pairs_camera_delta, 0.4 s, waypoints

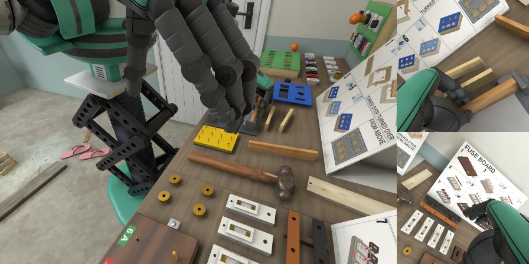R -18 -37 189, 2 78 62, 92 23 -32, 96, tips 15 -12 123, 21 106 124, 4 106 125, -13 107 122, -28 104 102. L 202 -86 654, 4 79 61, -94 -18 29, 5, tips 15 -36 124, 23 -56 126, 6 -56 125, -10 -43 56, -22 -42 51. Base. Camera 1185, -2 -78 -62

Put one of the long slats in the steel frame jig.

R: position x=+0 y=+0 z=+0 | L: position x=+0 y=+3 z=+3 rotation rx=+0.0 ry=+0.1 rz=+0.0 grip=-5 thumb thumb_x=+3 thumb_y=-16 thumb_z=-6 index index_x=-1 index_y=+9 index_z=-3 middle middle_x=-1 middle_y=+8 middle_z=-4 ring ring_x=+0 ring_y=+0 ring_z=+0 little little_x=+1 little_y=+1 little_z=+1 | base forward=+0 left=+0 turn_left=+0.0
